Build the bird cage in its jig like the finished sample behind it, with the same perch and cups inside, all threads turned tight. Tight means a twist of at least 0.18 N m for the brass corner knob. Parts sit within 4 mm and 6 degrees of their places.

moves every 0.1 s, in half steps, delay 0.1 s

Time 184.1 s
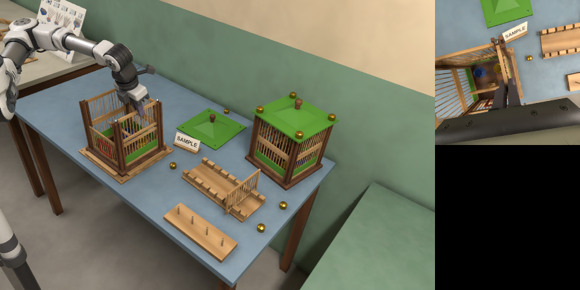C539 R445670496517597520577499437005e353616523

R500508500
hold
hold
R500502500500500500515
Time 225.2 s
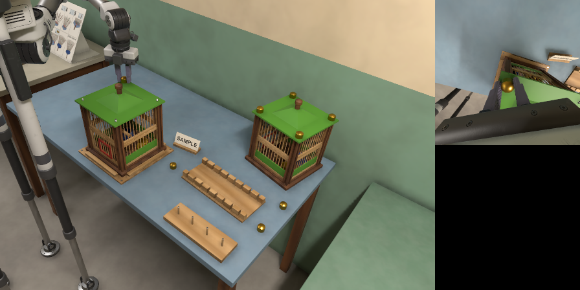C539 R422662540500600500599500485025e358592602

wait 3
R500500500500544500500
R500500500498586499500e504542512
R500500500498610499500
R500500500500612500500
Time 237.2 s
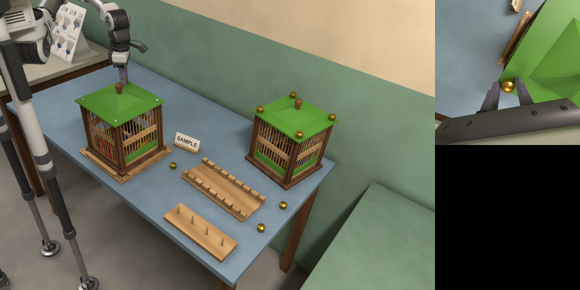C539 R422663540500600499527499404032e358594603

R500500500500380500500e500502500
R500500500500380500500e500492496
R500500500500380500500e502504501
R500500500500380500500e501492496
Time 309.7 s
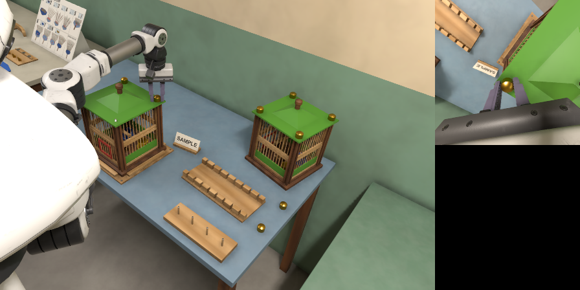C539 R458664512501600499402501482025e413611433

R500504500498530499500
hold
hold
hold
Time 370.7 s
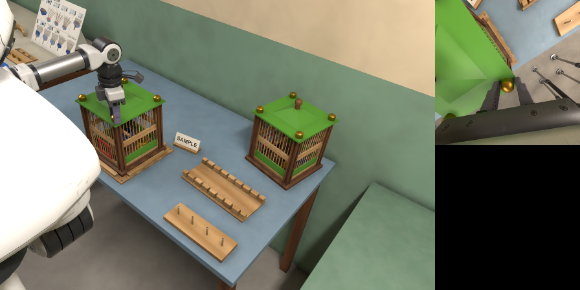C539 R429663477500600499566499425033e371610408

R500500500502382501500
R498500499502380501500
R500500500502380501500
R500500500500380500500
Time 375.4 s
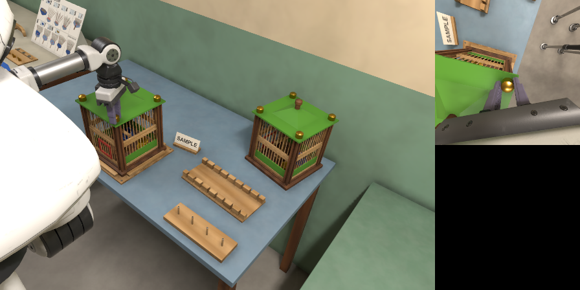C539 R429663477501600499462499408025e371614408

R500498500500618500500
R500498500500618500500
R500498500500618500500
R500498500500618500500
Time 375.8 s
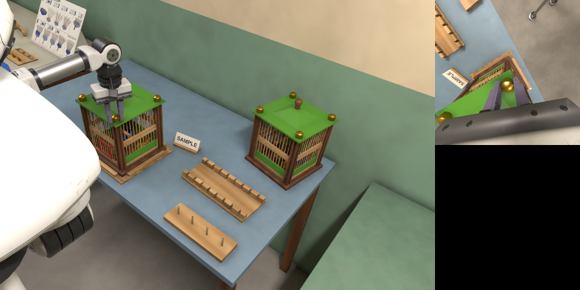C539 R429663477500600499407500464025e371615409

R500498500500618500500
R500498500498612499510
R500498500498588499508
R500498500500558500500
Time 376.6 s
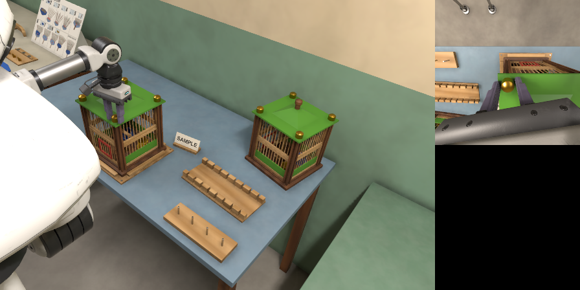C539 R429663477500600499406500534033e371616409

R500500500500386500500
R500500500500382500500
R500500500500380500500
R500500500500380500500
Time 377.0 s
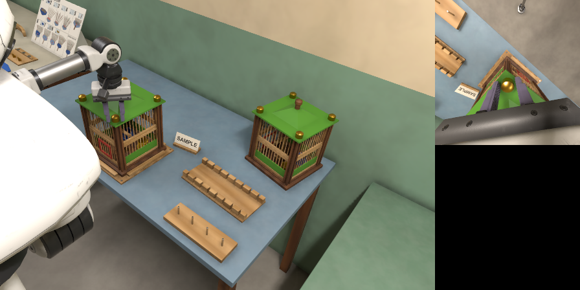C539 R429663477501600499410500456033e371615409

R500500500500380500500
R500500500500380500500
R500500500499380502500
R500500500499380502500e500496500
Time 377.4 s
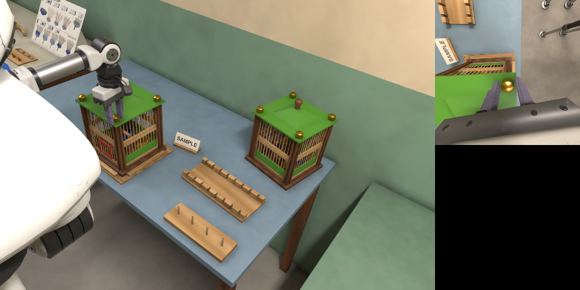C539 R429663477501600499471499404033e371613408

R500498500500380500500
R500500500502382501500
R500500500502382501500
R500500500500380500500
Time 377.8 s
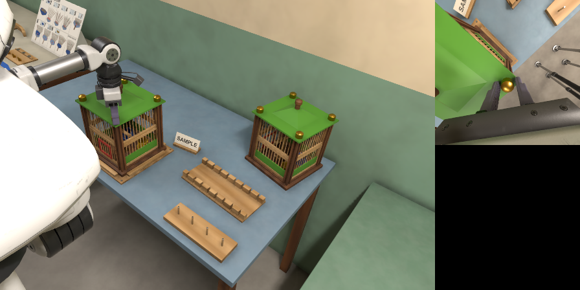C539 R429663477501600500550499413033e371611408

R500500500500380500500
R500500500500380500500
R500500500500380500500
R500500500500380500500
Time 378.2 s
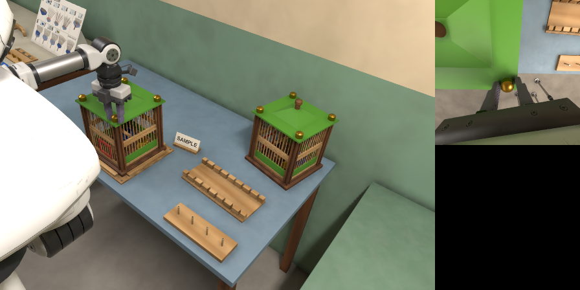C539 R429663477501600500597499478033e371608407

R500500500499382502500
R500500500499382502500
R500500500500380500500
R498500499500380500500
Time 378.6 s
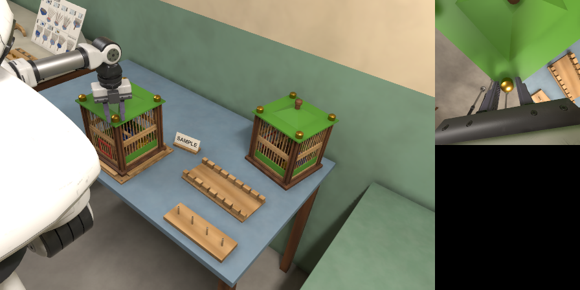C539 R429663477501600499583500556033e371604407

R500498500502380501500
R500500500502380501500e503482497
R500500500500380500500
R500500500500382500481
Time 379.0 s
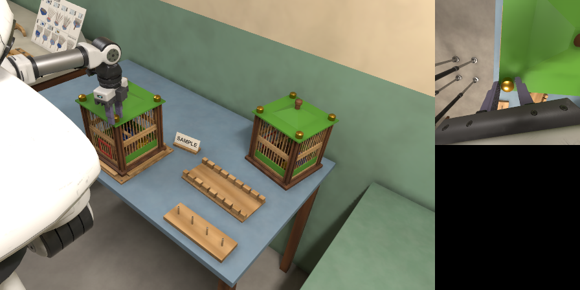C539 R429663477501600500515500599033e372600406

R500498500500382500500
R500500500500388500500
R500500500500426500500
R500500500500468500500
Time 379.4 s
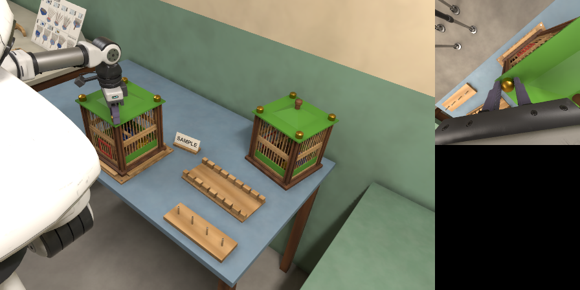C539 R429663477500600500447500585025e373595406

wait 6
R500502500
hold
hold
R500502500498546499500
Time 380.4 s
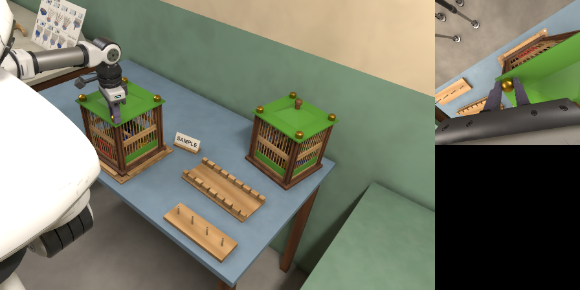C539 R429663477500600500445500583025e373595406

R500502500497590501500
R500504500499616502500e493530506
R500504500500618500500
R500504500500618500500
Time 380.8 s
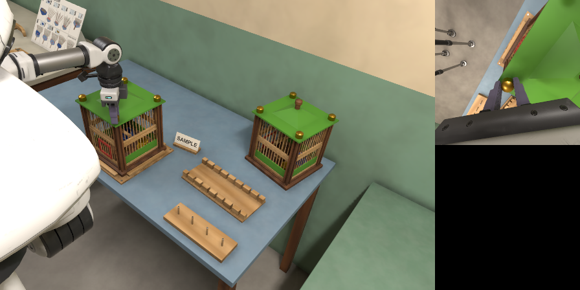C539 R429663477500600500510500599025e372600406

R500504500500618500500
R500504500498618499500
R500504500498618499500
R500504500500618500500
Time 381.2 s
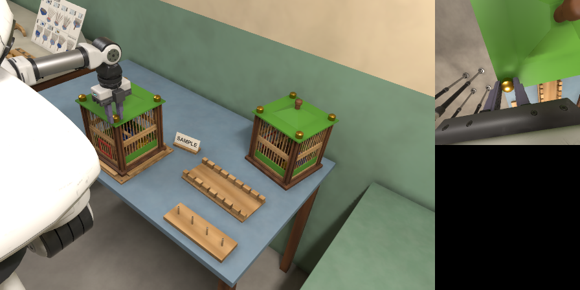C539 R429663477500600500579500561025e372604407

R500504500500618500500
R500504500500618500500
R500504500499618502500
R500504500499618502500e497526503
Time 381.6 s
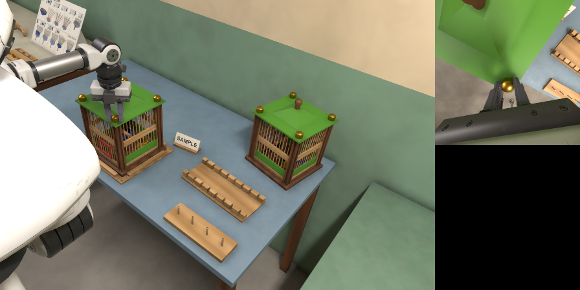C539 R429663477500600501599500485025e371607407

R500504500499618502500
R500504500498618499500
R500504500498618499500
R500504500500618500500
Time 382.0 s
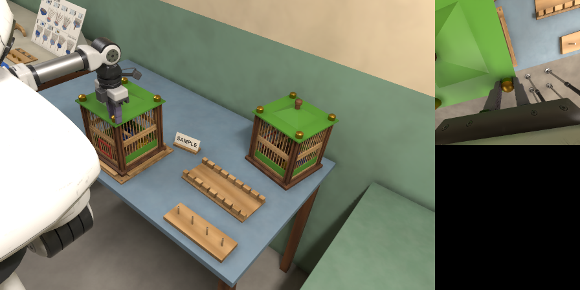C539 R429663477501600501558500418025e370611408

R500504500499618502500
R500504500499618502500
R500504500500618500500
R500504500500618500500
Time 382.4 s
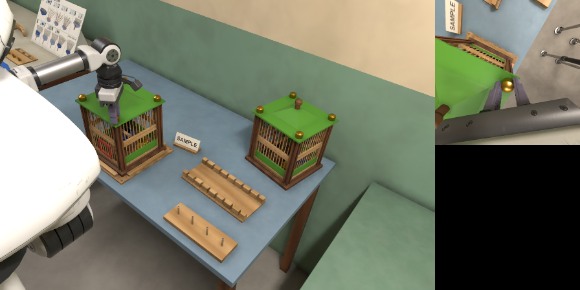C539 R429663477501600501481501402025e370613408

R500504500500618500500
R500504500499620502500
R500504500499620502500
R500504500497618501500
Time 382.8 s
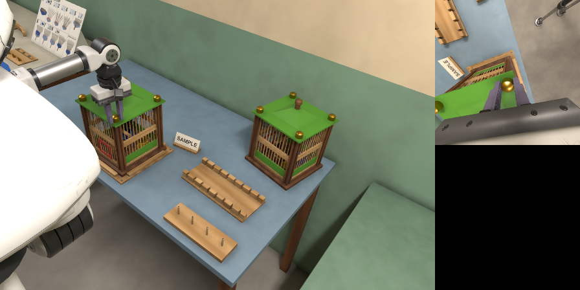C539 R429663477501600500415501447025e370614408

R500504500498618499500
R500504500500618500500
R500504500500614500510e501514503
R500504500500588500508
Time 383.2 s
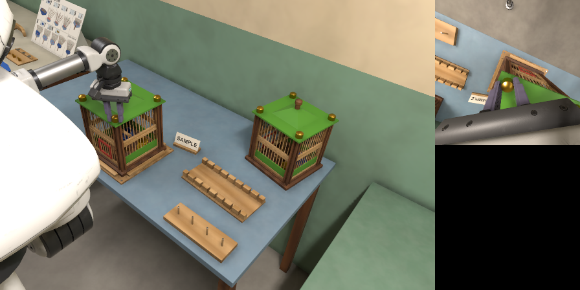C539 R429663477501600500403501524025e370616408

R500504500500558500500
R500502500500524500500
R500500500500494500500
R500500500500446500500
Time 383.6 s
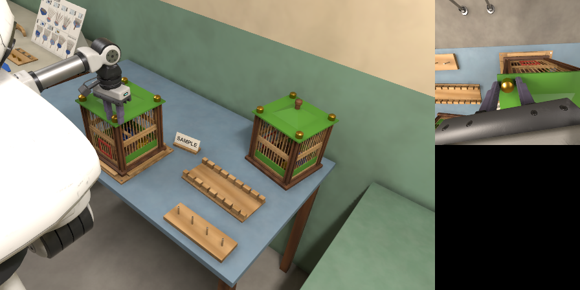C539 R429663477501600500411501545033e370617409

R502500501500406500500
R500500500500386500500
R500500500500382500500
R500500500500380500500
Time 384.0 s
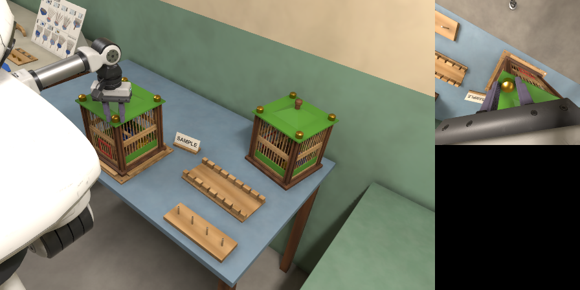C539 R429663477501600500403501477033e370615408

R500500500500380500500
R500500500500380500500e500496500
R500500500500380500500
R500500500501380498500
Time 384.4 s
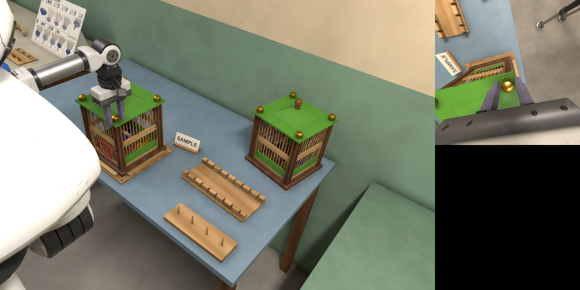C539 R429663477501600500451500413033e371614408

R500500500503382499500
R500500500500382500500
R500500500500380500500
R499500502500380500500
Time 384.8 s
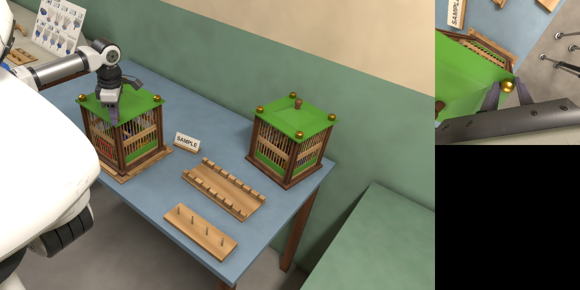C539 R429663477501600500530500405033e370611408

R498500499502380501500
R500500500500380500500
R500500500501380498500
R500500500501380498500e502494501
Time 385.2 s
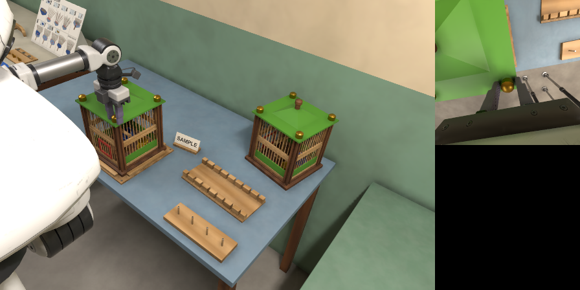C539 R429663477500600500590500457033e371608407

R498500499500382500500
R500500500500382500500
R500500500500380500500
R502500501500380500500
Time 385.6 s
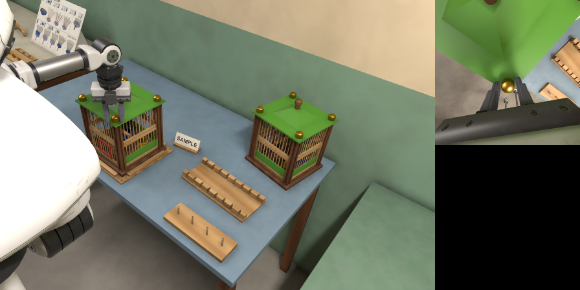C539 R429663477500600500593500537033e371606407

R500500500500380500500
R500500500500380500500
R500498500502380501500
R500500500500382500500
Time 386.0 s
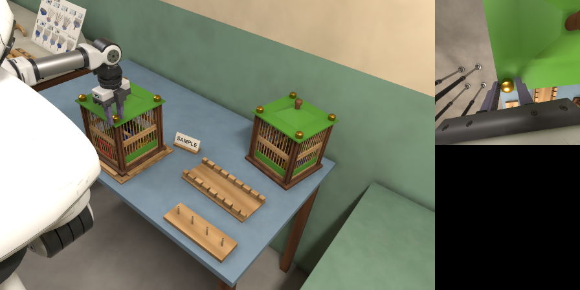C539 R429663477500600500536500593033e372602407

R501500498500382500481
R500500500500380500500e505482498
R500500500500388500500
R500500500500426500500
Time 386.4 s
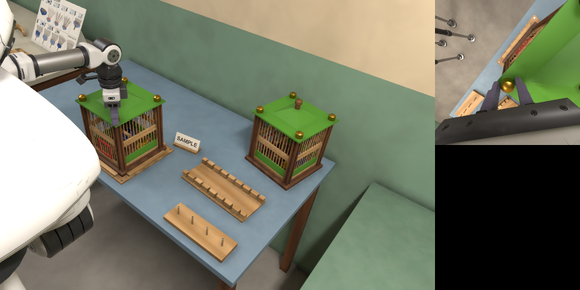C539 R429663477500600499458501591033e373598406

R500500500500468500500
hold
hold
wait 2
R500500500500546500500
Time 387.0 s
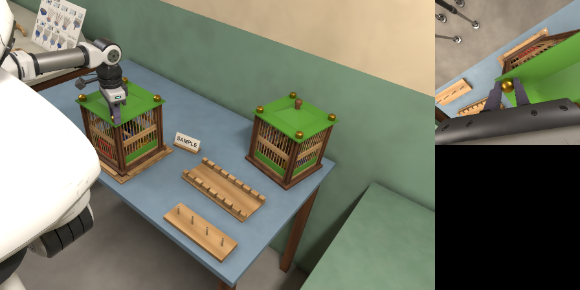C539 R429663477500600499446501584025e373597406

R500500500500590500500
R500500500500616500500
R500500500500618500500
R500500500498618499500
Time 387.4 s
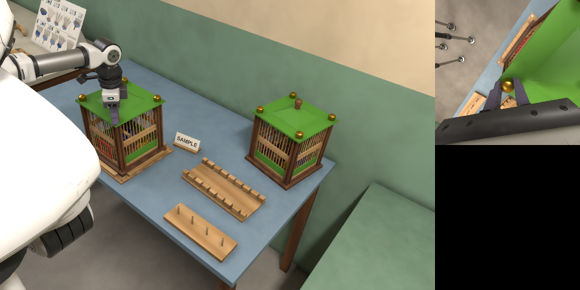C539 R429663477500600500501500600025e372600406

R500500500498618499500
R500500500498618499500e494528504
R500500500500618500500
R500500500500618500500
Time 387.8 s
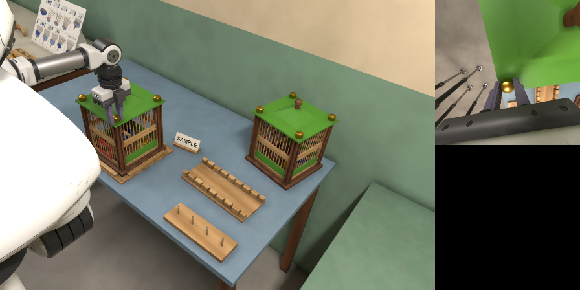C539 R429663477500600499573500568025e371605407

R500500500498618499500
R500500500498618499500
R500500500498618499500
R500500500501618498500
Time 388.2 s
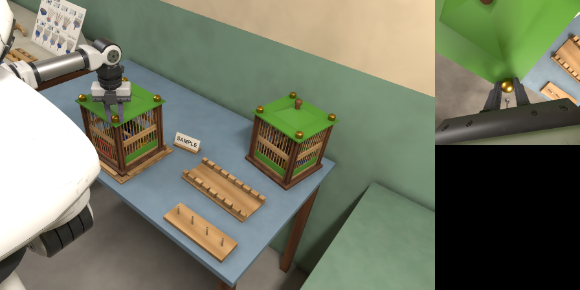C539 R429663477500600499600500494025e371608408

R500500500499618497500
R500500500499616497500
R500500500498618499500
R500500500500618500500
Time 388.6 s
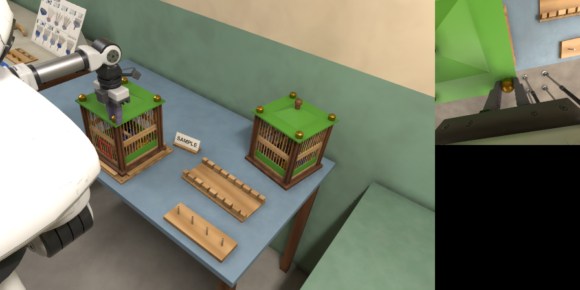C539 R429663477500600499565499424025e371611408

R500500500500618500500e499518502
R500500500498618499500
R500500500498618499500
R500500500498618499500
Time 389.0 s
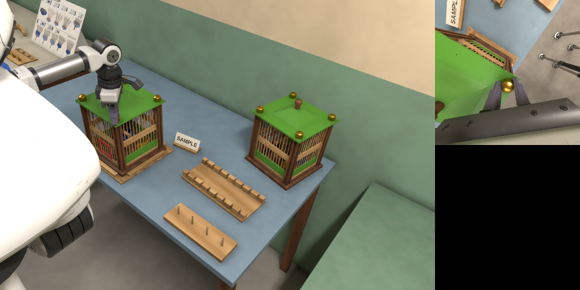C539 R429663477500600499489499401025e371614408

R500500500498618499500
R500500500498618499500
R500500500498618499500
R500500500500618500500
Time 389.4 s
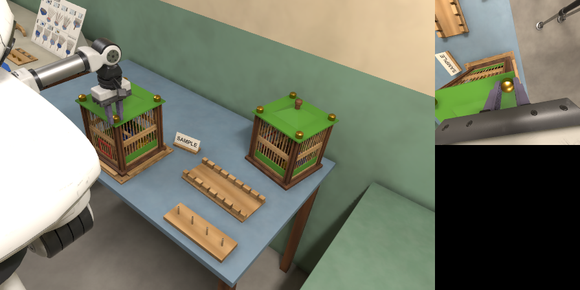C539 R429663477500600499421500439025e371615409

R500500500500618500500
R500500500500618500500
R500500500500612500510
R500500500498588499508
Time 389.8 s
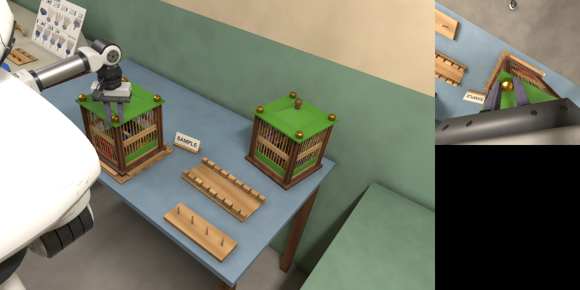C539 R429663477500600500401500515025e371617409

R500500500498558499500
R500500500500524500500
R500500500500494500500
R500500500500448500500
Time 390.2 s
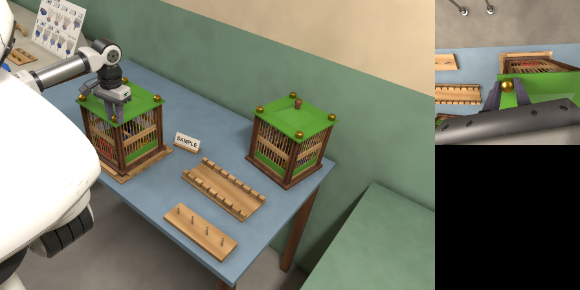C539 R429663477500600500412500547033e371617409

R500500500500408500500e500500500
R500500500500386500500
R500502500500382500500
R500500500500382500500
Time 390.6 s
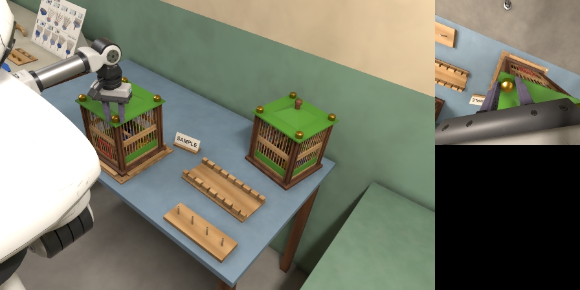C539 R429663477501600499401501488033e371616409

R500500500501382503500
R500500500499384502500
R500502500500384500500
R500502500500382500500e500496500
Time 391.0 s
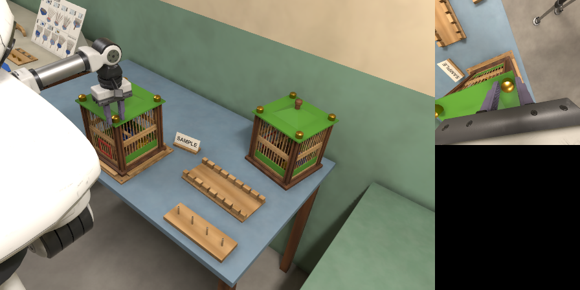C539 R429663477500600499440499420033e371614408

R498502499502382501500
R500502500500382500500
R498500499500382500500
R497500501500382500500
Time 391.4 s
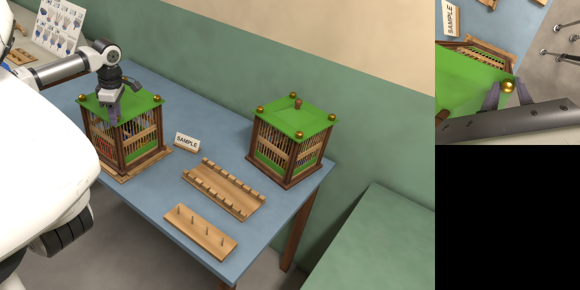C539 R429663477501600499516499401033e371612408

R499502502499382502500
R500500500499382502500
R501500498500382500500
R498500499502382501500e499494497
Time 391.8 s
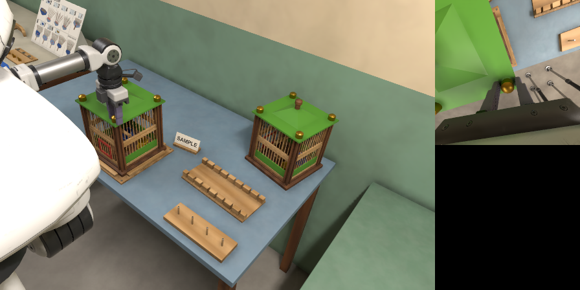C539 R429663477500600499583499444033e371609408

R500500500502382501500
R502502501500382500500
R500502500500382500500
R499500502500382500500
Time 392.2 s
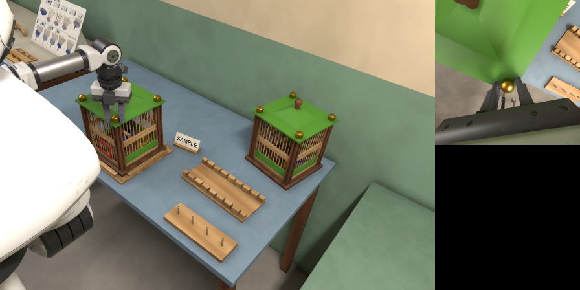C539 R429663477501600499598499521033e371607407

R499500502502382501500
R499500502500384500500
R498500499500384500481
R500500500500382500500
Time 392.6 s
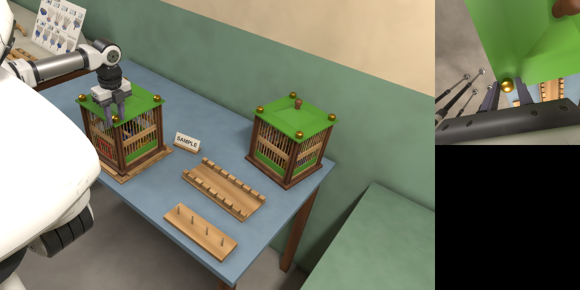C539 R429663477501600500553500585033e371603407

R500502500499388502500
R500500500499426502500
hold
hold
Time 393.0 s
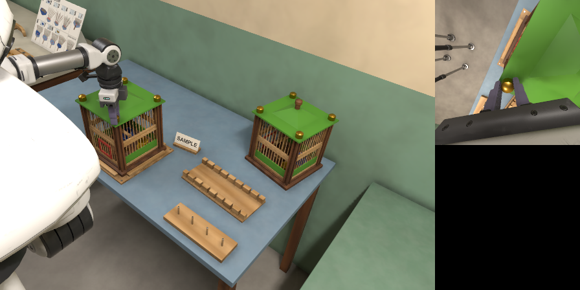C539 R429663477500600500493500600024e372600406

R502500501500500500500
hold
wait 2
R500502500500546500500
R502502501500590500500
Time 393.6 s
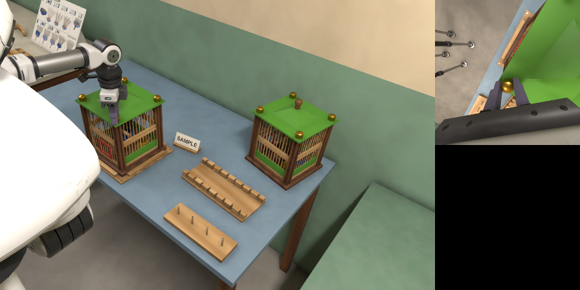C539 R429663477500600500501500600024e372600406

R502502501498616499500e494530504
R502502501498618499500
R503502499498620499500
R501502498498620499500
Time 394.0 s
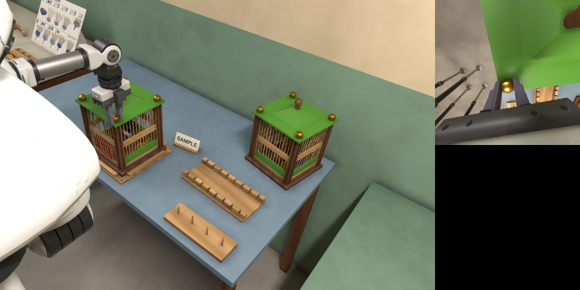C539 R429663477500600500572500569024e371605407

R501502498498618499500
R501502498498618499500
R501502498498618499500
R501502498498620499500
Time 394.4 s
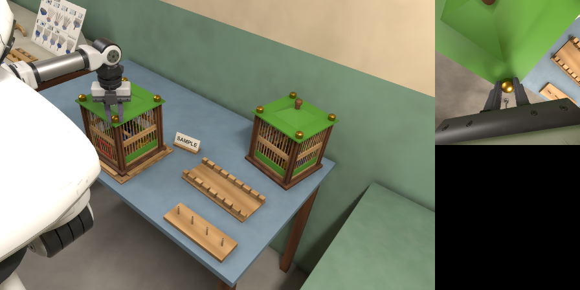C539 R429663477500600500600500496024e371608408

R501502498498618499500
R501502498498614499500
R500502500498596499500
R500502500498578499500
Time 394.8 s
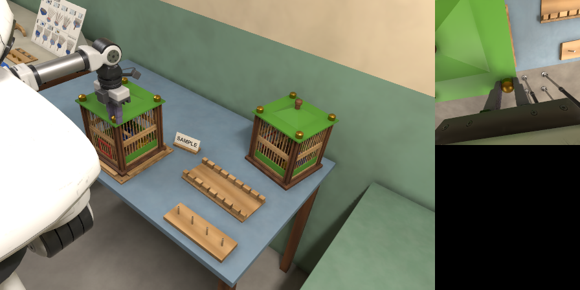C539 R429663477500600500569500428024e371610408

R500502500500564500500
R500502500500560500500
R500502500500560500500
R500502500499562502500e499514502
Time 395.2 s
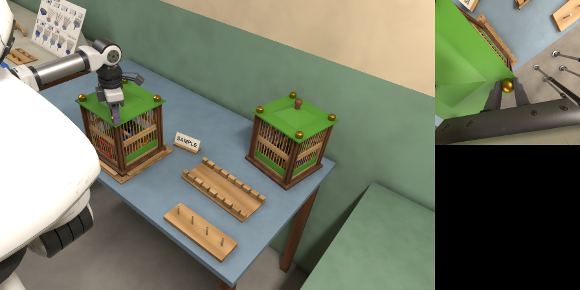C539 R429663477500600500533500406024e371612408

R500502500499562502500
R500502500500560500500
R500502500498560499500
R500502500498558499500
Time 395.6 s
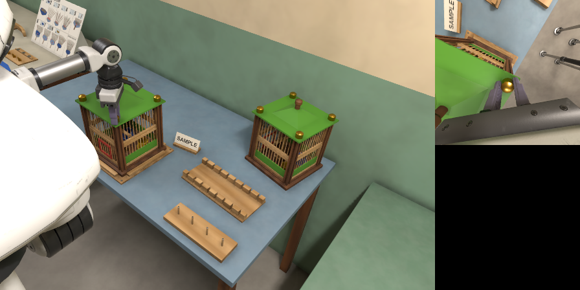C539 R429663477500600500492500400024e371614408

R500502500500538500500
hold
hold
hold
